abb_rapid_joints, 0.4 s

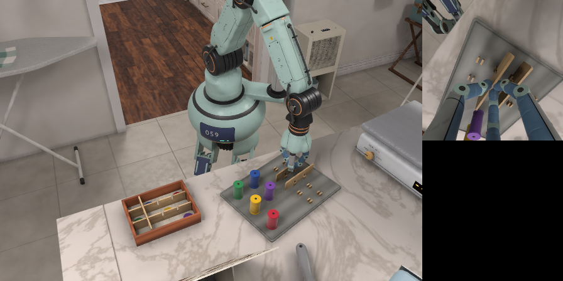R joints -47 22 116 -10 38 -1, 283 314 46, -1 -1 -100, 57 82 -1, 0, tips 0 -9 145, 5 5 145, -5 5 144. Torso joints 273. Base. Camera 1156 312 882, -72 -22 -65, -28 96 -2
MoveAbsJ [-46.5,22.0,115.9,-9.7,37.7,-1.4], vmax, fine, tool0;
g_MoveTo 0.0;
Set_thumb [0.0,-8.5,145.2];
Set_index [4.8,4.9,144.9];
Set_middle [-4.8,5.1,143.8];
Set_torso [273.2];
Set_base [0.0,0.0,0.0];

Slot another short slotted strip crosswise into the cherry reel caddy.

MoveAbsJ [-43.2,13.9,117.3,-7.9,37.7,-11.3], vmax, fine, tool0;
g_MoveTo 40.1;
Set_thumb [0.0,20.7,122.9];
Set_index [-28.4,-16.2,109.0];
Set_middle [27.2,-15.5,110.6];
Set_base [-0.2,0.0,0.0];
